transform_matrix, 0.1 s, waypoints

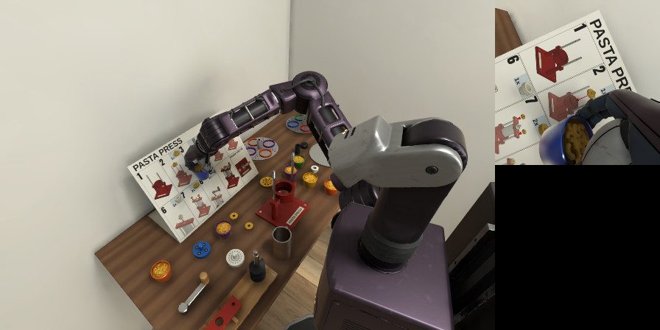R 546 -211 211, 2 -26 -97, 100 7 0, 43, tips 13 10 104, 20 67 105, 5 66 105, -8 35 47, -18 35 43. Base. Camera 120 256 739, 37 -66 -65, -90 -43 -8
matrix: -0.065 0.998 0.017 0.546 0.964 0.067 -0.259 -0.211 -0.259 0.000 -0.966 0.211; gripper: 0.043; thumb: 0.013 0.010 0.104; index: 0.020 0.067 0.105; middle: 0.005 0.066 0.105; ring: -0.008 0.035 0.047; little: -0.018 0.035 0.043
base: 0.000 0.000 0.000

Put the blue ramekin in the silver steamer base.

matrix: -0.066 0.998 0.019 0.547 0.965 0.068 -0.253 -0.211 -0.254 0.001 -0.967 0.211; gripper: 0.029; thumb: 0.015 0.029 0.101; index: 0.019 0.056 0.104; middle: 0.005 0.057 0.103; ring: -0.008 0.034 0.048; little: -0.018 0.035 0.042
base: 0.000 0.001 0.001
